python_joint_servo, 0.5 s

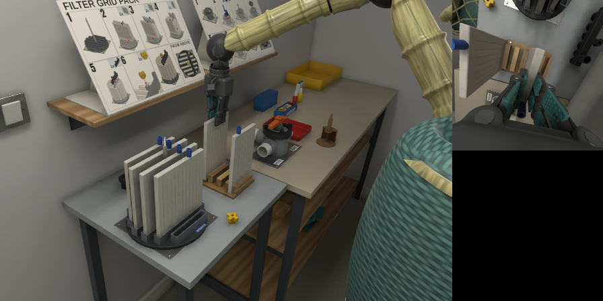R joints 138 7 37 90 -32 -60 115, 771 21 234, 0 1 -100, 95 30 0, 13. Torso joints 620. Camera -89 699 734, 66 -56 -49, -62 -78 6
arm.servo_j([2.410, 0.117, 0.638, 1.577, -0.560, -1.055, 2.010])
arm.gripper.move(0.013)
torso.move(0.620)

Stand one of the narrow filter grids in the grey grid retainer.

arm.servo_j([2.501, 0.136, 0.693, 1.471, -0.507, -1.252, 1.970])
arm.gripper.move(0.000)
